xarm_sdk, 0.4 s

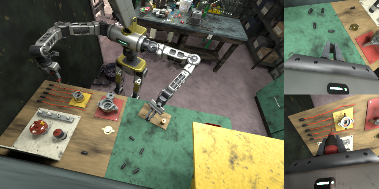R 560 -248 271, 0 0 -100, -30 96 0, 29. L 450 420 147, 73 -21 -65, -28 -96 0, 13. Base. Camera 835 490 996, -52 -19 -83, -47 88 9
right.set_servo_cartesian([560.1, -248.4, 270.8, 179.8, 0.0, -162.8])
right.set_gripper_position(224)
left.set_servo_cartesian([450.1, 419.7, 146.7, 179.9, -49.5, -16.1])
left.set_gripper_position(99)
base.move(0.0, 0.0, 0.0)

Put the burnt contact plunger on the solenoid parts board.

right.set_servo_cartesian([559.9, -248.6, 271.1, 179.8, 0.0, -162.8])
right.set_gripper_position(1)
left.set_servo_cartesian([451.4, 430.8, 143.8, 180.1, -49.5, -15.9])
left.set_gripper_position(1)
